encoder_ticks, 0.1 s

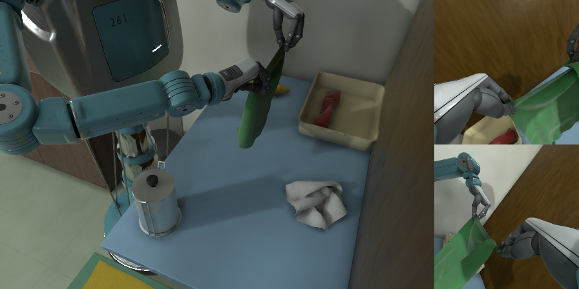R joints 63 34 -79 101 92 -10 -20, 461 61 1141, 15 66 -73, 35 66 67, 0, tips 13 46 124, 22 49 125, 4 48 126. L joints 8 45 -1 141 35 -86 50, 407 268 1143, 20 -23 -95, -97 -16 -17, 0, tips 16 -40 125, 22 -51 126, 6 -47 124. Torso joints 458. Base. Camera 791 -495 1582, -45 55 -70, 77 63 0
2763,2429,1145,3196,3097,1930,1820,0,13,46,124,22,49,125,4,48,126,2137,2564,2038,3657,2445,1072,2614,0,16,-40,125,22,-51,126,6,-47,124,458,0,0,2048

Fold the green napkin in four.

2645,2390,1299,3138,3348,1805,1467,0,18,73,112,19,30,115,5,38,120,2136,2564,2039,3657,2445,1073,2613,0,19,-70,112,19,-30,116,5,-39,120,459,0,0,2048
